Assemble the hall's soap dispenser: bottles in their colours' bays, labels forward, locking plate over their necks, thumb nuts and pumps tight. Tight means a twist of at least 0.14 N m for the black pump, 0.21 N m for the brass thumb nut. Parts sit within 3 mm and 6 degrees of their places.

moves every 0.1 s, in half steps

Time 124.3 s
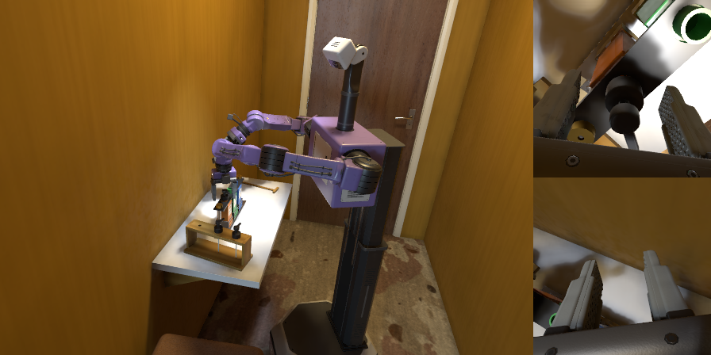C526 R453658633426561472465500593040e556643701 L464692585500600499592500540074e511618518

L502500500500422500500
L502500500500462500460
L502500500500490500460
L500500500500500500460
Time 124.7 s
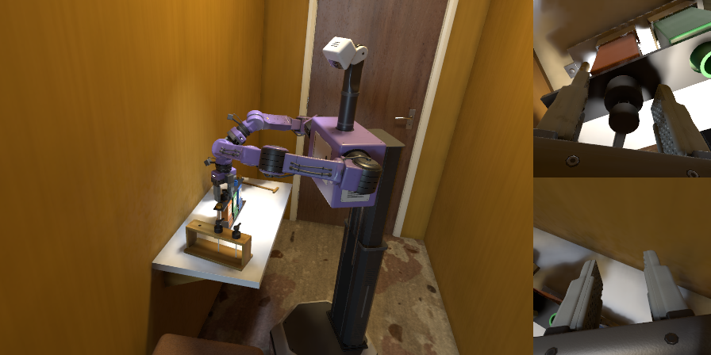C526 R453658633426561472465500593040e556643701 L464692585501600500572500569044e511618518

L500500500500502500460
L500500500500500500466
hold
L500500500500508502500
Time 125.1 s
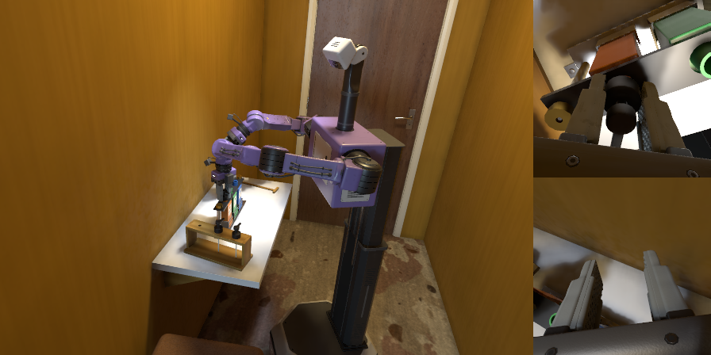C526 R453658633426561472465500593040e556643701 L464692585501600500572500569032e511618518

L500500500500544500500
L500500500500584500500
L500500500500610500500
L500500498500618500500
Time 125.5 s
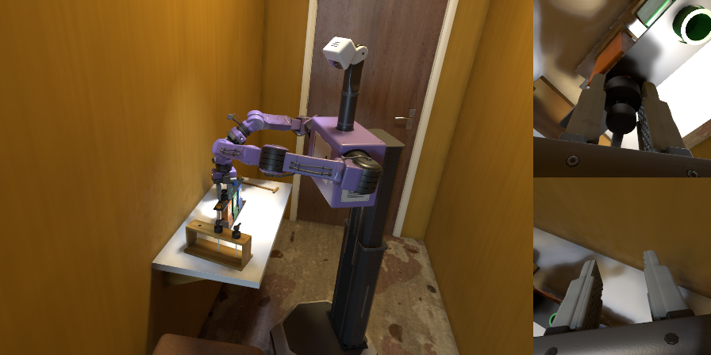C526 R453658633426561472465500593040e556643701 L465692585500600500597500524032e511618518

L500502498500620500500
L500502498500620500500
L500502498500620500500
L498502498500620500500
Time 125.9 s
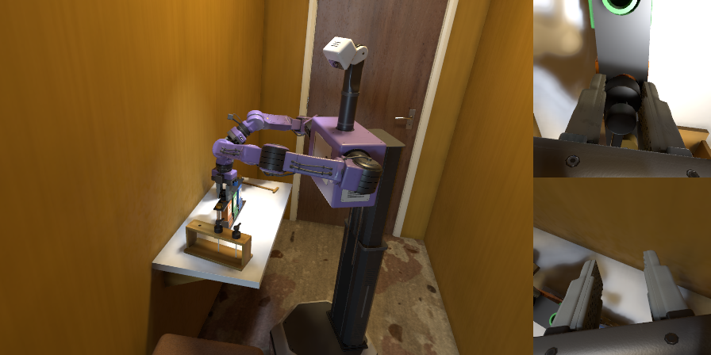C526 R453658633426561472465500593040e556643701 L465692585500600500586500450032e511617518

L498502498500620500500
L498502498498620500500
L498502498498622502500
L498502498498622502500
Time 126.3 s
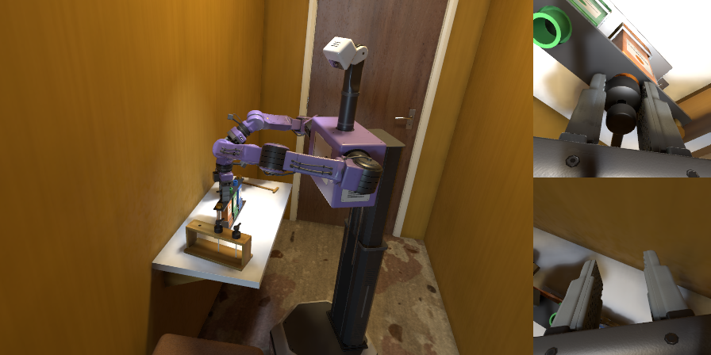C526 R453658633426561472465500593040e556643701 L465692585500600500527500404032e511617518

L498502498500620500500
L498502498500612500500
L498502498498578500500
L498500498498538500500
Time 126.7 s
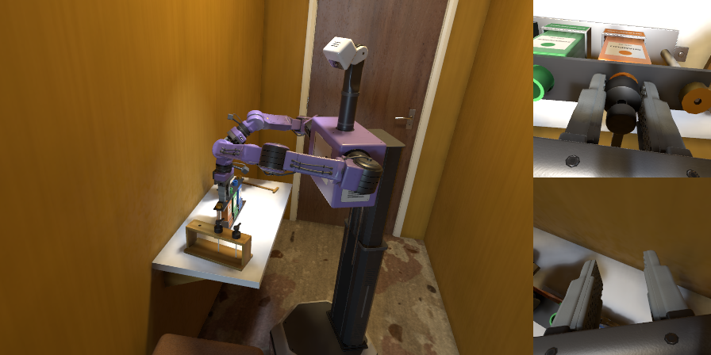C526 R453658633426561472465500593040e556643701 L465692585500600501467501406032e511616518

hold
hold
hold
L498500498498500502540
L498500498498500502540
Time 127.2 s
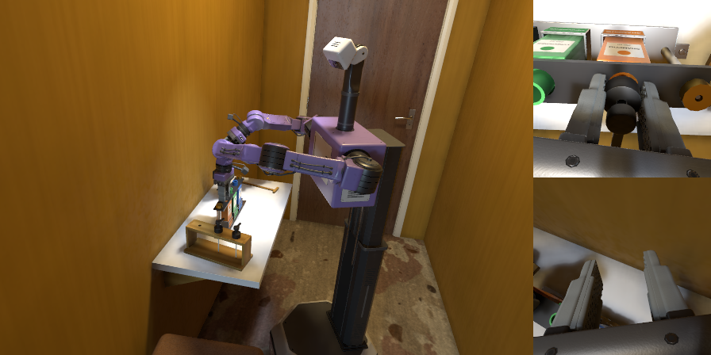C526 R453658633426561472465500593040e556643701 L465692585500600501464501407034e511616518

L498500498498500500540
hold
hold
hold
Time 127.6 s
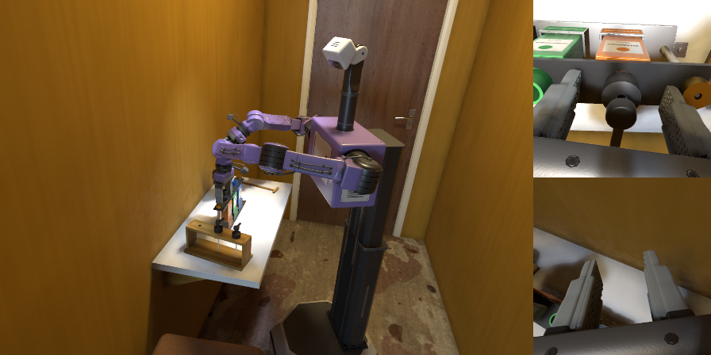C526 R453658633426561472465500593040e556643701 L464692585500600500464500407074e511616518

L500500500500474500500
L500500500500432500500
L500500500500396500500
L500500498500380500500
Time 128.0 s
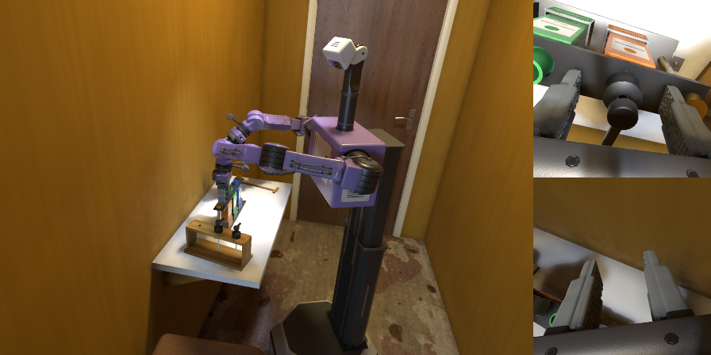C526 R453658633426561472465500593040e556643701 L464692585500600500498500400074e511617518

L500500498500374500500
L500500500500374500500
L500500500500374500500
L500500500500374500500
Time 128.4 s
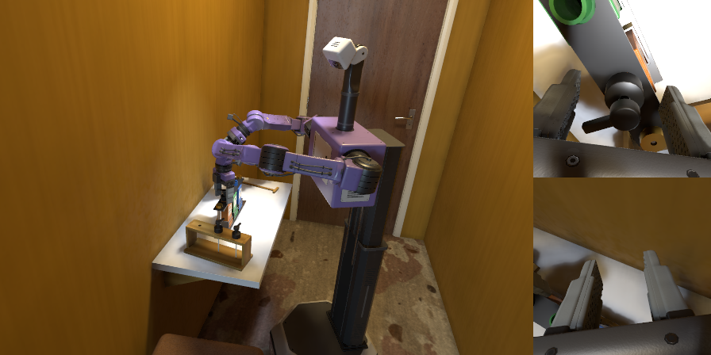C526 R453658633426561472465500593040e556643701 L464693585500600500571499429074e511618518

L500500500500374500500
L502500500500374500500
L502500500500374500500
L502500500500374500500
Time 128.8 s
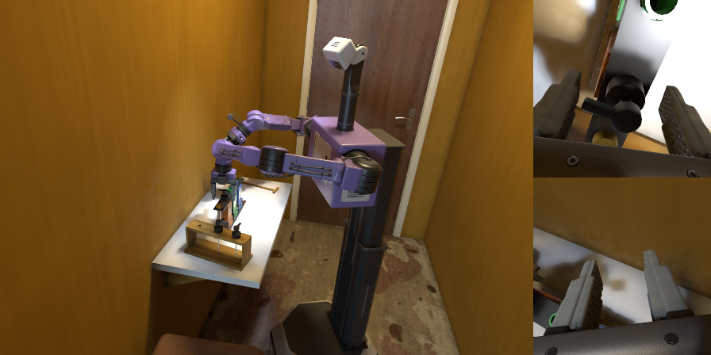C526 R453658633426561472465500593040e556643701 L464693585501600500600499502074e511619518

L500500500500374500500
L500500500500374500500
L500500500500376500500e500496500
L500500500500376500500
